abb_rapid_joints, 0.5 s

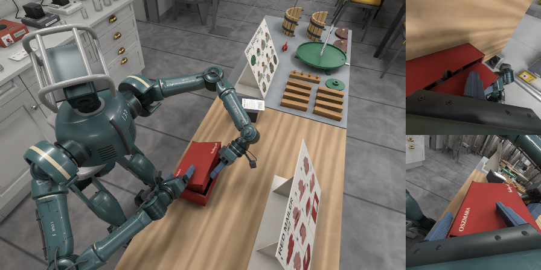R joints 61 37 -72 114 -67 41 -88, 353 67 873, -18 92 -35, 71 36 60, 99. L joints 103 43 -112 82 -22 72 18, 471 113 891, -31 -75 -58, 11 -63 77, 0. Torso joints 250. Base. Camera 701 -343 1706, -34 56 -75, 85 52 0
T_ROB_R: MoveAbsJ [61.1,37.3,-71.8,114.3,-66.6,40.9,-87.5], vmax, fine, tool0;
T_ROB_R: g_MoveTo 99.2;
T_ROB_L: MoveAbsJ [102.7,42.8,-112.5,81.8,-22.2,72.2,17.7], vmax, fine, tool0;
T_ROB_L: g_MoveTo 0.0;
Set_torso [249.9];
Set_base [0.0,0.0,0.0];

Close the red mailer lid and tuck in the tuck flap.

T_ROB_R: MoveAbsJ [61.2,36.6,-72.7,112.9,-65.6,40.8,-82.8], vmax, fine, tool0;
T_ROB_L: MoveAbsJ [100.0,41.7,-112.5,79.8,-22.7,71.8,15.7], vmax, fine, tool0;
T_ROB_L: g_MoveTo 0.1;
Set_base [0.0,-0.1,0.0];
